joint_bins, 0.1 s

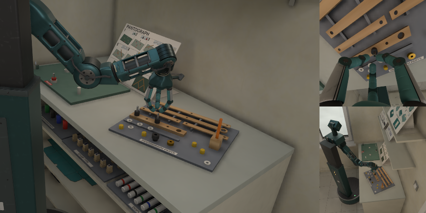R joints 86 35 80 42 -105 111, 184 -479 867, 0 0 -100, -100 3 0, 19, tips 0 -18 152, 16 9 152, -15 9 152. Torso joints 642. Base. Camera -903 -375 1393, 90 -9 -43, -5 -99 12

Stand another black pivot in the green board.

128 128 122 127 132 124 33 128 128 128 128 128 128 128 128 128 128 128 128 128
